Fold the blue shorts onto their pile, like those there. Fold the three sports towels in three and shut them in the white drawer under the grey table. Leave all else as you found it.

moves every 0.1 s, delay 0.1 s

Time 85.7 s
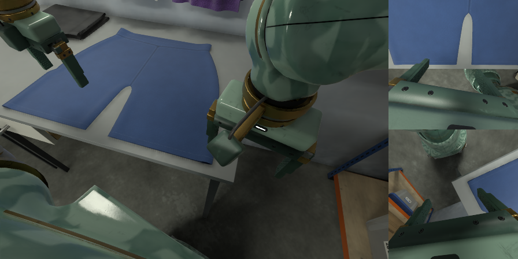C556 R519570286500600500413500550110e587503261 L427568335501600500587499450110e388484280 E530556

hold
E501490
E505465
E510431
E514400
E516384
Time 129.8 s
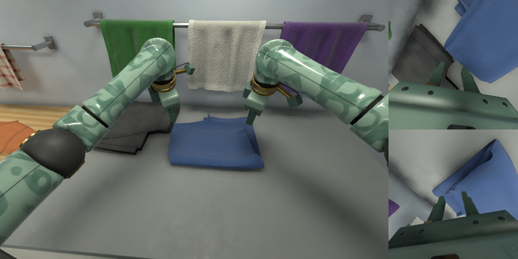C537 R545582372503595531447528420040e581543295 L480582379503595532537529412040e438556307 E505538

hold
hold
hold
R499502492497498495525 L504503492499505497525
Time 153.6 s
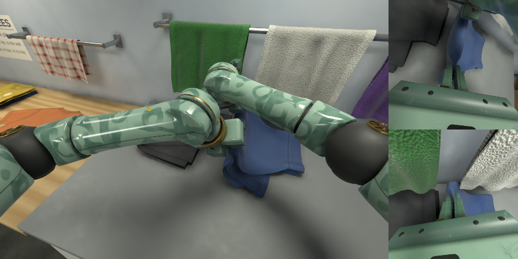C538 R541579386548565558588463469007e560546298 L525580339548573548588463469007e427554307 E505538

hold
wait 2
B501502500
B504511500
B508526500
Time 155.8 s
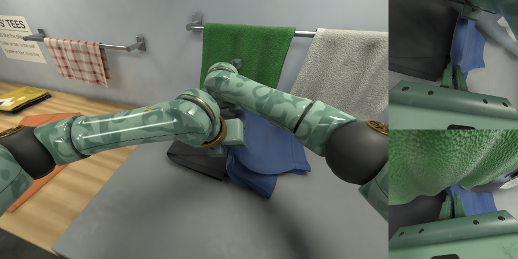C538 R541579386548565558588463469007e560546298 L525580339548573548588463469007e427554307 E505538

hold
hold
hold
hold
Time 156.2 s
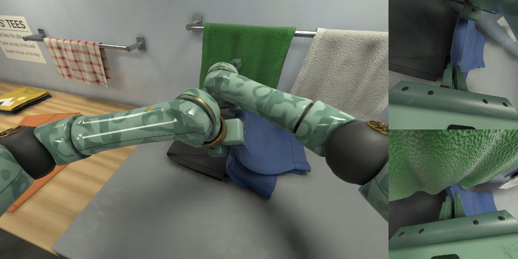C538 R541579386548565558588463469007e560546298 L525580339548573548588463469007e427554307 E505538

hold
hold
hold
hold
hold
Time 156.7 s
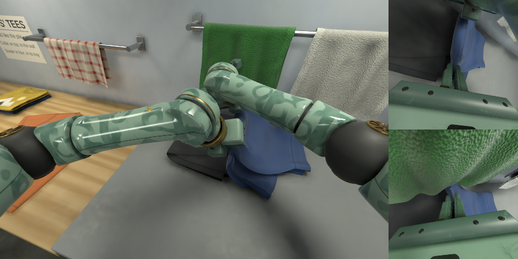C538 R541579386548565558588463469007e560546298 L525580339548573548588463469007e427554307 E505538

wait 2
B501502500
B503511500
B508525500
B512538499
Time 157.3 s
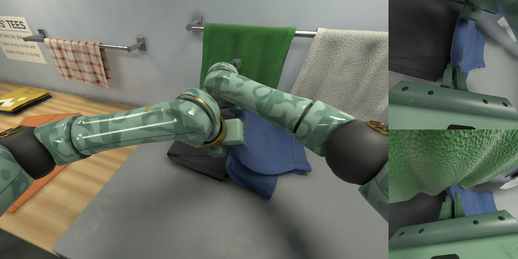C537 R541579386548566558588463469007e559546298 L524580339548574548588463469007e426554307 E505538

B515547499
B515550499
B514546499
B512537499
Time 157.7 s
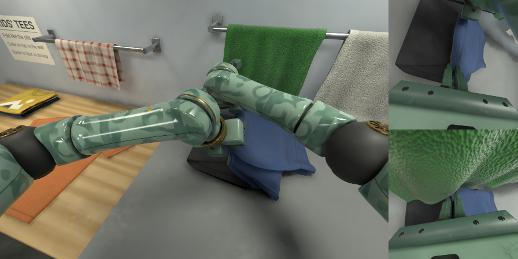C538 R541580386548565558588463469007e558546298 L525580338548573548588463469007e425554308 E505538

B507523499
hold
hold
hold
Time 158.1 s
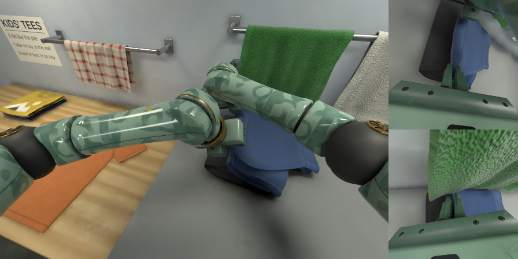C538 R542580386549565558587463469007e561546297 L525580338548573548587463469007e428554306 E505538

hold
hold
hold
hold
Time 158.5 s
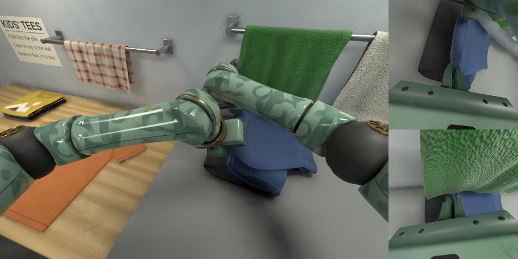C538 R541580386548565558588463469007e560546297 L525580338548573548588463469007e427554307 E505538

hold
hold
hold
hold
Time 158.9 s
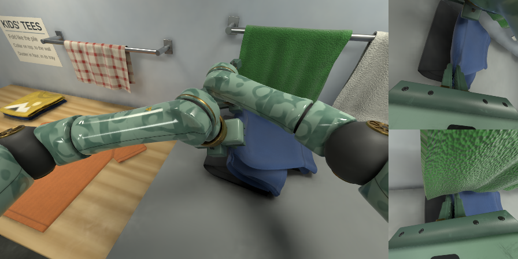C538 R541579386548565558588463469007e560546298 L525580339548573548588463469007e427554307 E505538

hold
hold
hold
hold
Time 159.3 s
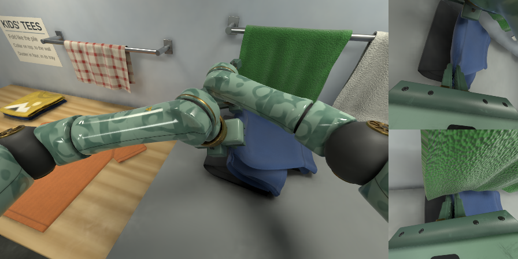C538 R541579386548565558588463469007e560546298 L525580339548573548588463469007e427554307 E505538

hold
hold
hold
hold
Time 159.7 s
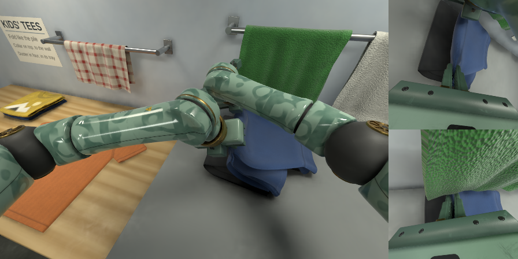C538 R541579386548565558588463469007e560546298 L525580339548573548588463469007e427554307 E505538

hold
hold
hold
R495502501 L495502501
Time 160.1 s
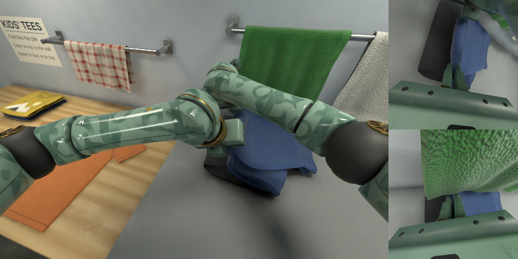C538 R541579386548565558588463469007e560546298 L525580339548573548588463469007e427554307 E505538

R489505503501499501500 L490505503501499501500
R486506504 L486506504
R486506504502499501500 L486506504501499502500
R487506504502499501500 L487505503
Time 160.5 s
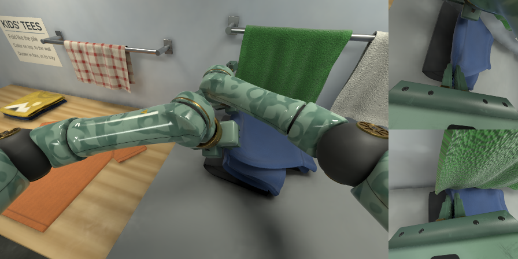C538 R538581387547566559588464469007e556546297 L521582340547574549588464470007e424555306 E505538

R487506504 L488506503
R489507504501499502500 L489508502501500501500
R491509503502499502500 L491509502501500502500
R493510502 L493510502
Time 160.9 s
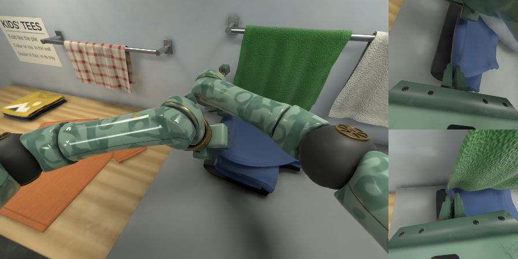C538 R533585389546565560589466470007e550547297 L516585341546574550589466469007e420557305 E505538

R493510502502500501500 L493510502500499502500
R492510502 L492511501500499502500
R493510502501499502500 L492510501501500502500
R496506501501499501500 L495506501
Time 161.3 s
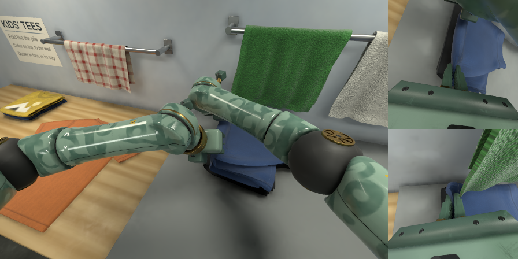C538 R530589390545565562589468469007e546549296 L514589342543575550590468470007e418559304 E505538

hold
hold
hold
hold
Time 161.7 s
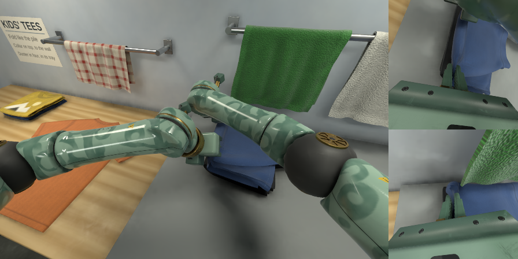C538 R529591391544565563590469469007e545550296 L512591343543575551590469469007e417560304 E505538

hold
hold
hold
hold
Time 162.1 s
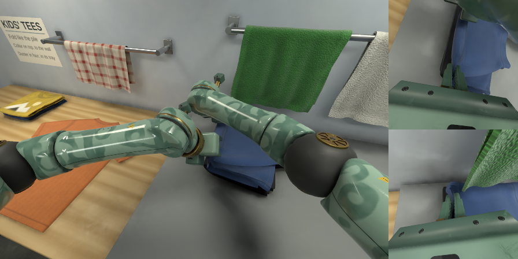C538 R529591391544565563590469469007e545550296 L512591343543575550590469469007e417560304 E505538

hold
hold
hold
R499500500500500500538 L499500499500500500538
hold
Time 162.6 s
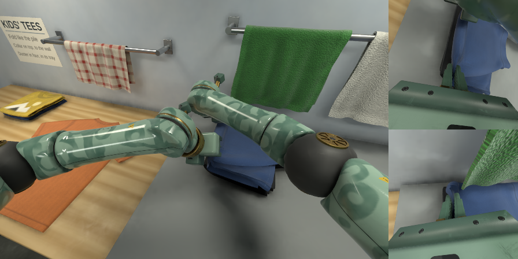C538 R529591391544565563590469469007e545550296 L512591343543575550590469469007e417560304 E505538

R498499500 L498499500
R498498500 L498499500
R497497499500500501500 L497497499
R495496499501500502500 L495496498500500501500
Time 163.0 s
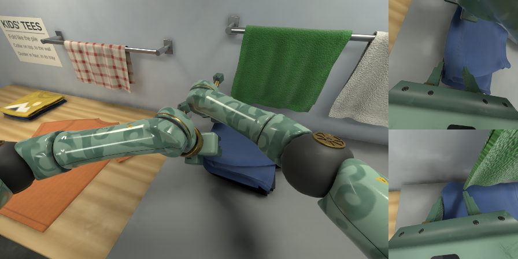C538 R528591391544565562590469469045e544550296 L512591343543575550590469469045e417560303 E505538

R494495498 L494495499501500502500
R493495498501500501500 L494495498501500502500
R493495498500500502500 L494495498
R493494498 L493494497500500502500
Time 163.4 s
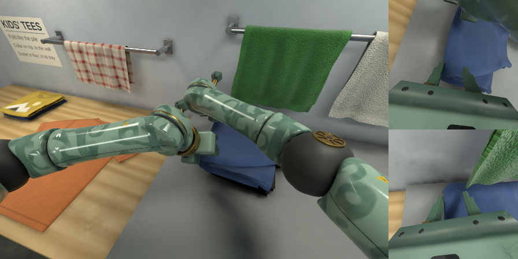C538 R526589390542565563591471469045e543549296 L509589342541575551591471469045e415559303 E505538

R492490494501500502500 L492490494501500503500
R491485489501500503500 L491486490501500503500
R491483487501500503500 L490483488501500503500
R490484487501500503500 L490483487501500503500
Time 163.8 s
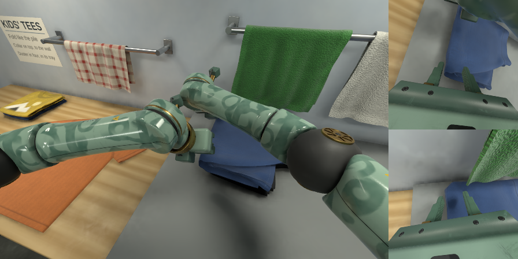C538 R522585388540566564592475469045e546548296 L506585340539576552591475468045e413555303 E505538

R489484487501500503500 L489483487501499503500
R490485488501500503500 L490485488501499503500
R494489492 L494490492
R498496497
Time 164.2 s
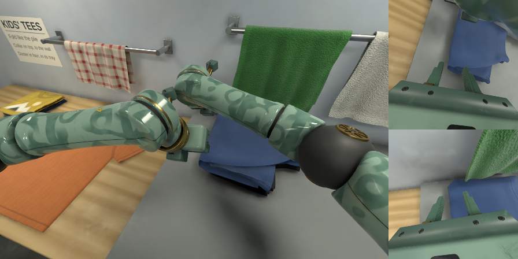C537 R518579383537567565593479469045e550547297 L501579335535577553593479469045e411550304 E505538

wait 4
R500499499
hold
L500499499
R500499499
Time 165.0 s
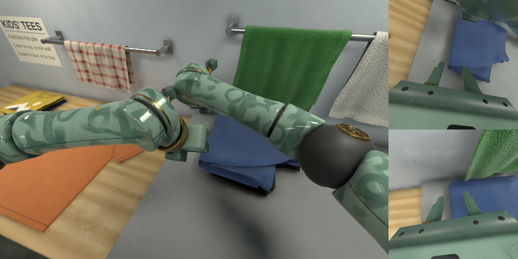C538 R518578383537567565593479469045e550547297 L501578335535577553593479469045e410549303 E505538

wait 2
B498499495
B492496482
B483493463
B475491448
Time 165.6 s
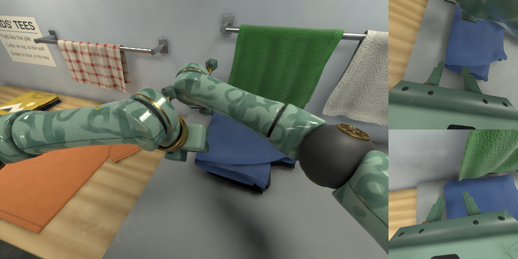C538 R518578382537567564593479469045e549547298 L501578334535577553593479469045e409549303 E505538

B472490441
B473490442
B478491451
B485494468
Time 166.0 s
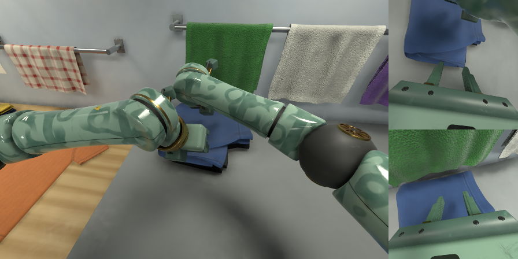C537 R518578383537567565593479469045e550547297 L501578335535577553593479469045e410549304 E505538

hold
hold
hold
hold
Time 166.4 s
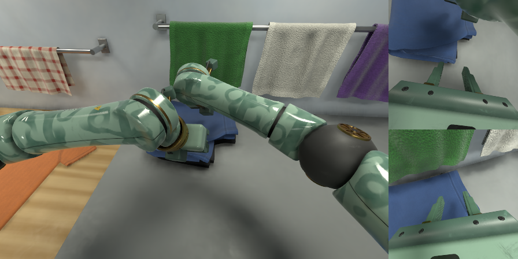C537 R518578383537567565593479469045e550547297 L501578335535577553593479469045e410549304 E505538

hold
hold
hold
hold
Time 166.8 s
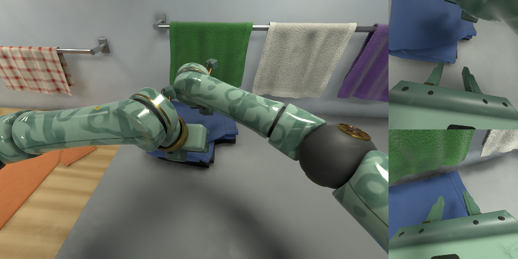C538 R518578382537567565593479469045e550547297 L501578335535577553593479469045e410549303 E505538

Re502489501
Re502480501
Re501476501
Re499476500
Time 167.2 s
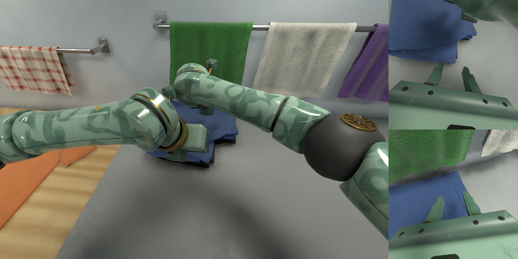C538 R518578383537566565593479469045e551543297 L501578335535577553593479469045e410549303 E505538

R500499499e498476499
Re496477498
R500498499e494478497
R504497500501498501495e503478497 L497498504502501500495
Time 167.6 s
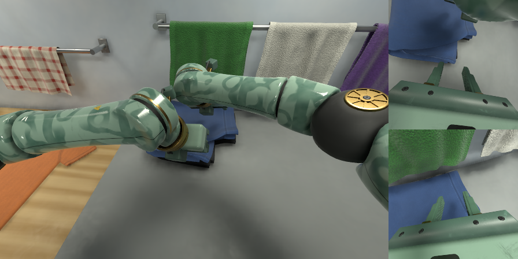C538 R518578382537566565593479469045e550533297 L501578335535577553593479469045e410549303 E505538

R512495501504492503500e528479499 L491495515505503499500
R519493501506487504500e547481499 L486492525508505498500
R522492500506485504500 L484491528510507497500
R521492499506485504500 L483491529511507497500
